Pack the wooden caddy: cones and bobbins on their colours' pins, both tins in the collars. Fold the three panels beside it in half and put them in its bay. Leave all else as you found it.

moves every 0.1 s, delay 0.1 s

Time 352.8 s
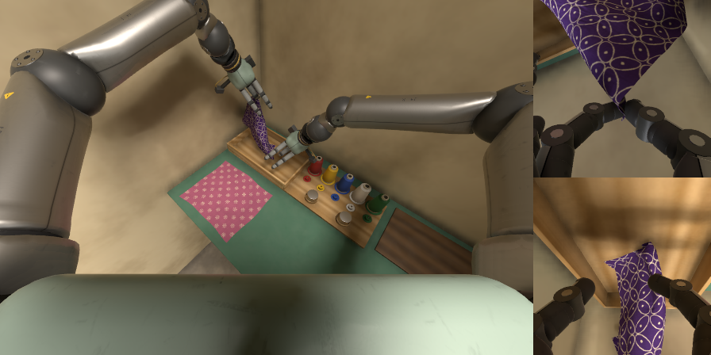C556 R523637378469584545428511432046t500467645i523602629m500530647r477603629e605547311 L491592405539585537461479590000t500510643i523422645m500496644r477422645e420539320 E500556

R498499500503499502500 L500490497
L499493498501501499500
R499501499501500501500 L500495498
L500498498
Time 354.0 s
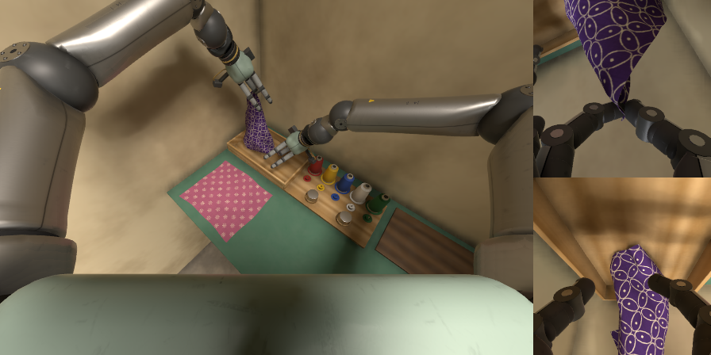C556 R522637379467581548428511431046t500467645i523602629m500530647r477603629e606547310 L491587404540584538462478590000t500510643i523422645m500496644r477422645e419537319 E500556

hold
hold
hold
hold
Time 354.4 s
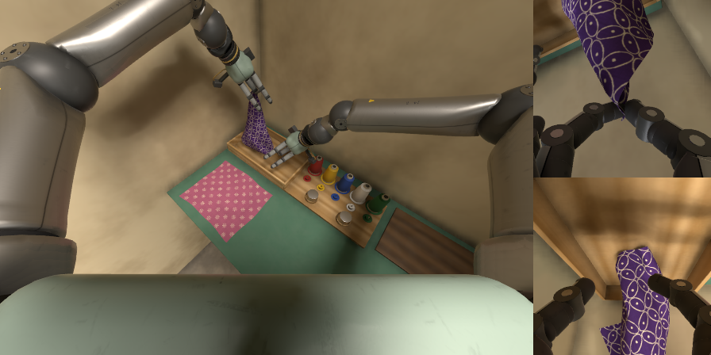C556 R522637379467581548428511431046t500467645i523602629m500530647r477603629e606547310 L491587404540584538462478590000t500510643i523422645m500496644r477422645e419537319 E500556

hold
hold
hold
hold
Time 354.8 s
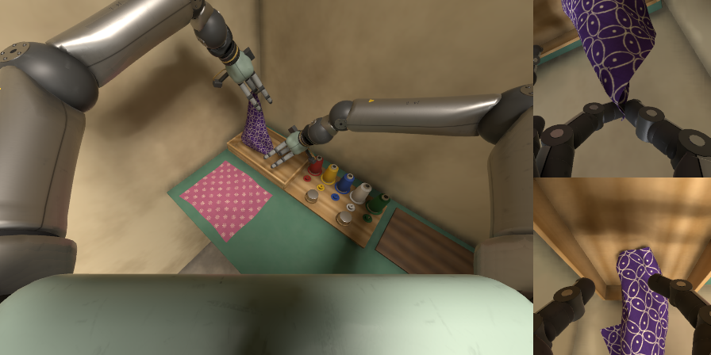C556 R522637379467581548428511431046t500467645i523602629m500530647r477603629e606547310 L491587404540584538462478590000t500510643i523422645m500496644r477422645e419537319 E500556

hold
hold
hold
hold
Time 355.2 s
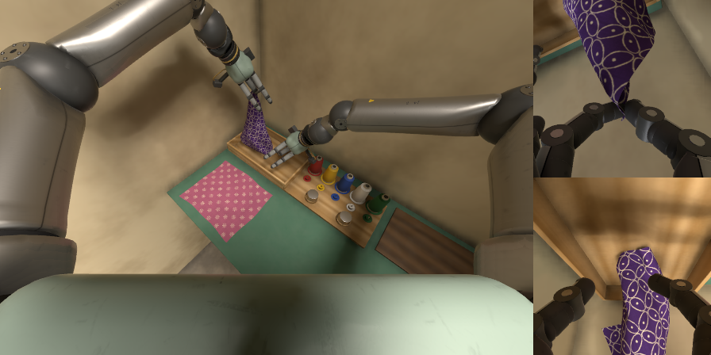C556 R522637379467581548428511431046t500467645i523602629m500530647r477603629e606547310 L491587404540584538462478590000t500510643i523422645m500496644r477422645e419537319 E500556

hold
hold
hold
hold
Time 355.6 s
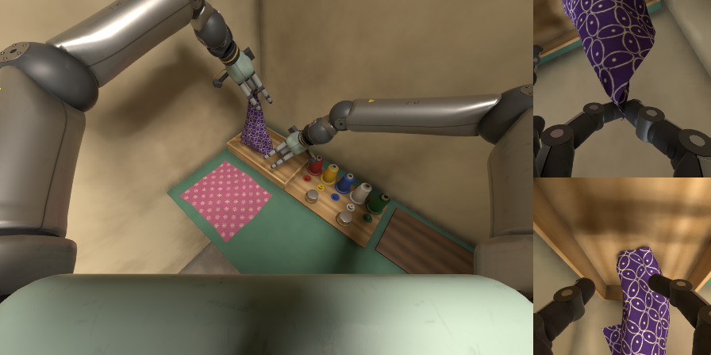C556 R522637379467581548428511431046t500467645i523602629m500530647r477603629e606547310 L491587404540584538462478590000t500510643i523422645m500496644r477422645e419537319 E500556

hold
hold
hold
hold
L500499499501501500500
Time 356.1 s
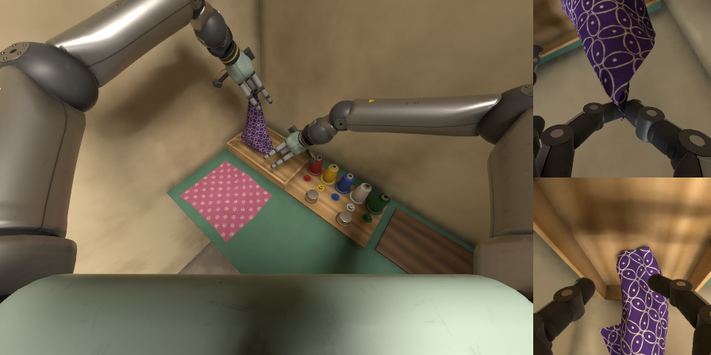C556 R522637379467581548428511431046t500467645i523602629m500530647r477603629e606547310 L491587404540584538462478590000t500510643i523422645m500496644r477422645e419537319 E500556

R500500499 L500497499502502501500
R500499499 L500495498502502501500
L500493498502503501500
R499499499 L500490498503504502500
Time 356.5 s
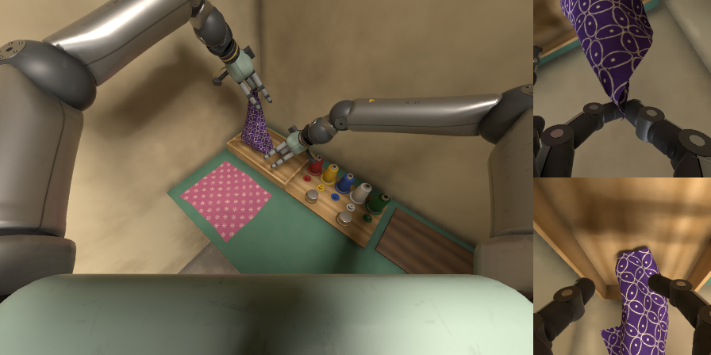C556 R522636379467581548428511431046t500467645i523602629m500530647r477603629e606547310 L491585404540583539465475590000t500510643i523422645m500496644r477422645e418536319 E500556

R499499499 L501488498504505502500
R500498499 L501486498504506502500
R500498499 L501484498505506503500
R500498499501500501500 L501483497506507503500
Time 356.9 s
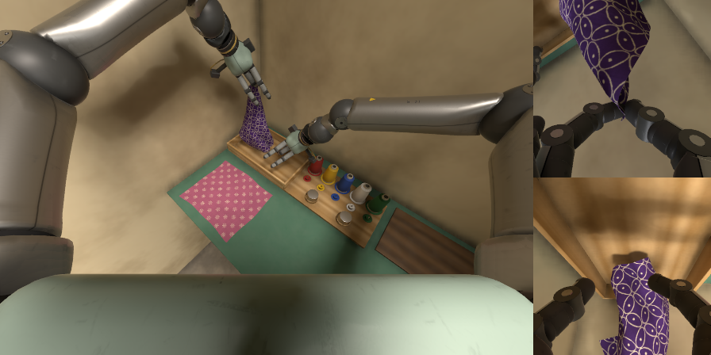C556 R522635379467581548428511431046t500467645i523602629m500530647r477603629e607546310 L491579404540582540473469591000t500510644i523422645m500496644r477422645e418533318 E500556

R499498498 L501484496506509504500
R500498498 L501486496507510505500
R500498499 L501491497507511505500
R499498499 L500494498507511506500
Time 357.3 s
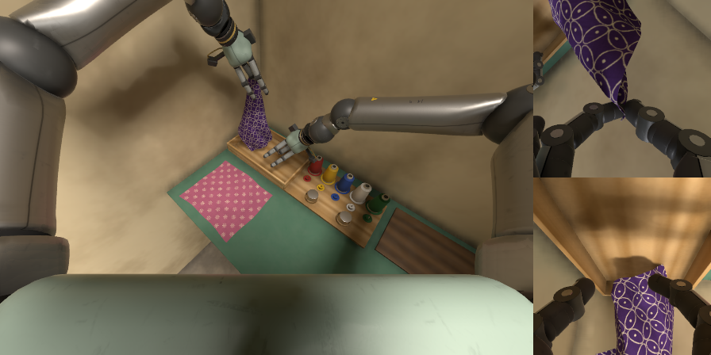C556 R522634378466580549428511431046t500467645i523602629m500530647r477603629e607546310 L492573403541581542488458590000t500510644i523422645m500496644r477422645e417529317 E500556

R499497499 L500495498507512507500t500488495
R499497498 L500496498507513507500
R500496498501500501500 L500496498507513507500
R500496499 L500495497507513507500
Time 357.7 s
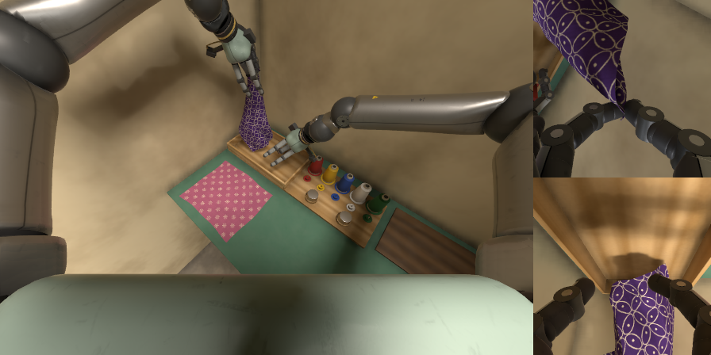C556 R522633378466580549428511431046t500467645i523602629m500530647r477603629e607545310 L492570403541581543510449586000t500510644i523422645m500496644r477422645e417527316 E500556

R500496499 L501495497508513507500
R499496499 L500496498508513507500
R499496499 L499496498507512507500m500517492
R499496499501500501500 L500496498507513507500
